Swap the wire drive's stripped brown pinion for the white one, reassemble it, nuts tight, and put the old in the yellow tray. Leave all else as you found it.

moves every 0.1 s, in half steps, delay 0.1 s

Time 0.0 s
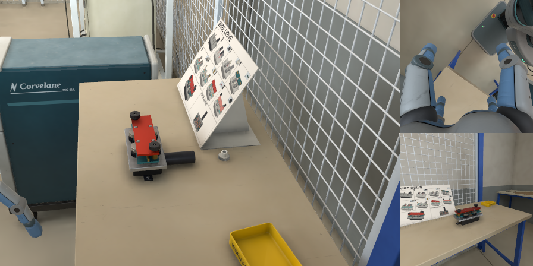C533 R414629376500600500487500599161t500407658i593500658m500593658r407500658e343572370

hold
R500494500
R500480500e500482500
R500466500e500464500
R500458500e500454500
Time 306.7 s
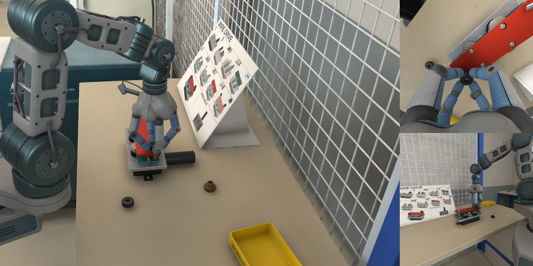C533 R475660489500600500598500521023t500479657i522500657m500521657r480500657e430564443

R501498502502608499500
R501498502501608497500e499500498
R501498502500608500500
R501498502500608500500
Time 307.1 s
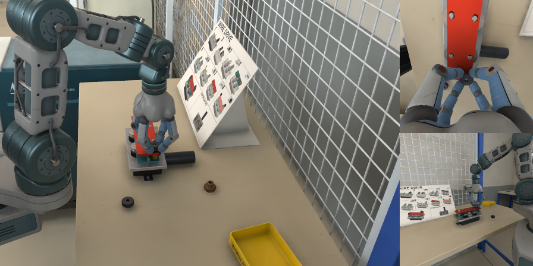C533 R475660489500600500584500446023t500479657i522500657m500521657r480500657e430564443

R503498501500608500500
R503498501499610498500
R503498501499610498500
R503498501500610500500
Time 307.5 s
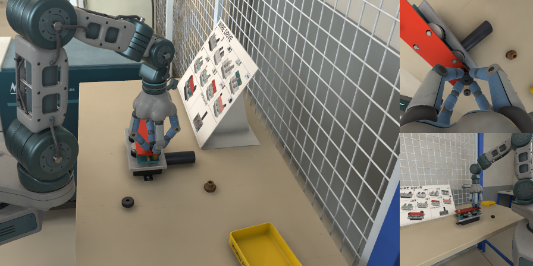C533 R475660490500600500532500405023t500480657i521500657m500522657r479500657e429564444

R502498499502610499500
R502498499502588499500
R500498500500546500500
Ri475500486r526500484
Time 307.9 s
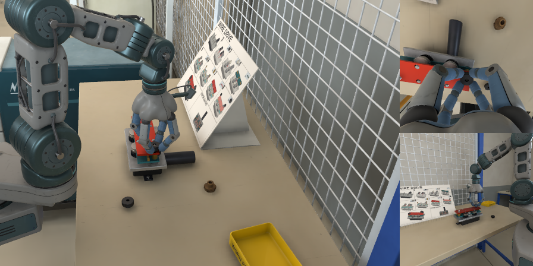C533 R475660490500600501459501409024t500480657i521500657m500523658r479500657e428563445

hold
R499500498499504498500
hold
hold
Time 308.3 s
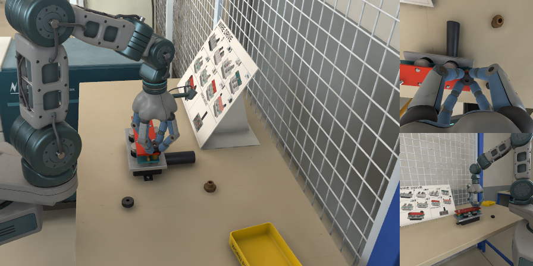C533 R475660490500600500457500410024t500481657i522500657m500523658r480500657e428563446

Rt500512494i481500490m500478489r520500489
Rt500504498i493500497m500492497r507500497
Rt500499500i501500500m500501500r499500500
Rt500497500i503500500m500503500r497500500
Rt500495500i505500500m500505500r495500500
R501500497t500489500i510500500m500509499r490500500
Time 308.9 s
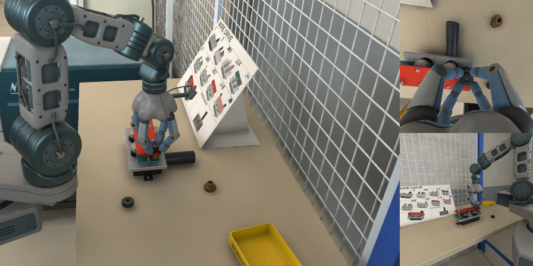C533 R475660490500600500456500410029t500478657i524500657m500526658r477500657e428563446

Rt500490500i507500500m500506499e506502494
Rt500494500i504500500m500503499r495500500
R500498500t500499500
R498486501
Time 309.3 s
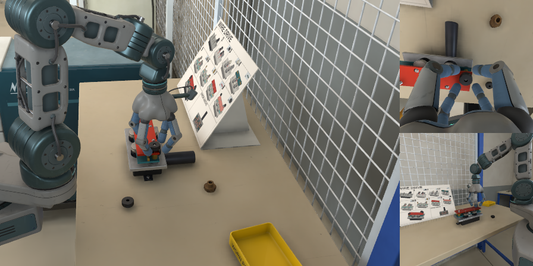C533 R476660489500600500456500410045t500468657i532500657m500532657r468500657e428563445

R498472501
R498464497500496500500
R497464490500490500500
R490480480501478502500
